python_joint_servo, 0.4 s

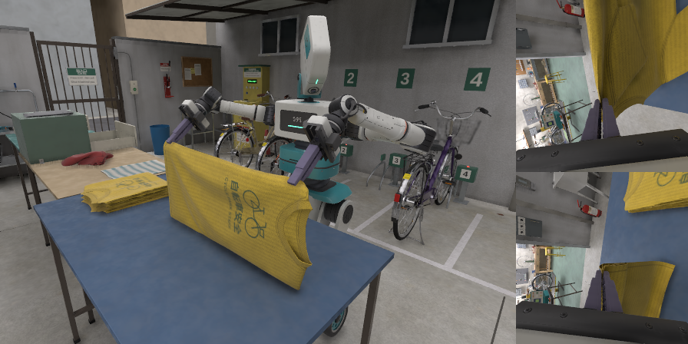R joints 104 47 -87 102 -121 73 -29, 646 -218 323, 78 -1 -63, -63 1 -78, 4. L joints 94 64 -73 95 68 -66 -59, 651 381 319, 77 -1 -64, -64 1 -77, 4. Torso joints 345. Base. Camera 1197 789 567, -68 -67 -31, -70 71 1
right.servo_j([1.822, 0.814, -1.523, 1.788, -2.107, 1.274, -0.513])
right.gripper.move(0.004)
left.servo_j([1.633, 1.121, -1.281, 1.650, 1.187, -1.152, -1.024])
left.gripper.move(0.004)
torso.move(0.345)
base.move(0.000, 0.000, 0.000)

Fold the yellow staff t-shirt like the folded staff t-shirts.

right.servo_j([1.761, 0.766, -1.545, 1.682, -2.144, 1.201, -0.539])
right.gripper.move(0.000)
left.servo_j([1.580, 1.057, -1.299, 1.544, 1.160, -1.081, -1.050])
left.gripper.move(0.000)
